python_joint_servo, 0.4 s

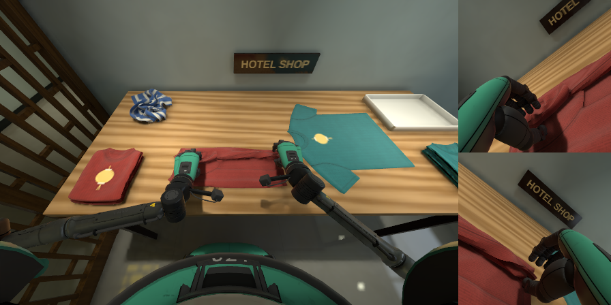R joints -5 43 -28 125 -26 -48 65, 462 -182 840, 50 1 -87, 87 0 50, 27, tips 15 26 124, 21 68 125, 4 68 125, -13 68 122, -28 71 109. L joints 32 53 -77 129 -32 -73 91, 421 116 840, 50 0 -86, -86 0 -50, 27, tips 15 -26 124, 21 -68 125, 4 -68 125, -12 -69 122, -27 -71 109. Torso joints 276. Base. Head 0 48. Camera 117 0 1322, 60 0 -80, 0 -100 0
right.servo_j([-0.088, 0.744, -0.489, 2.188, -0.447, -0.843, 1.128])
right.gripper.move(0.027)
right.move_thumb(0.015, 0.026, 0.124)
right.move_index(0.021, 0.068, 0.125)
right.move_middle(0.004, 0.068, 0.125)
right.move_ring(-0.013, 0.068, 0.122)
right.move_little(-0.028, 0.071, 0.109)
left.servo_j([0.551, 0.924, -1.341, 2.246, -0.551, -1.278, 1.592])
left.gripper.move(0.027)
left.move_thumb(0.015, -0.026, 0.124)
left.move_index(0.021, -0.068, 0.125)
left.move_middle(0.004, -0.068, 0.125)
left.move_ring(-0.012, -0.069, 0.122)
left.move_little(-0.027, -0.071, 0.109)
torso.move(0.276)
base.move(0.000, 0.000, 0.000)
head.move(0.001, 0.839)

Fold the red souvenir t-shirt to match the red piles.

right.servo_j([-0.149, 0.907, -0.383, 2.288, -0.263, -0.861, 1.118])
right.move_thumb(0.015, 0.025, 0.124)
right.move_ring(-0.013, 0.069, 0.122)
left.servo_j([0.511, 1.000, -1.344, 2.352, -0.577, -1.306, 1.594])
left.gripper.move(0.028)
left.move_index(0.021, -0.069, 0.125)
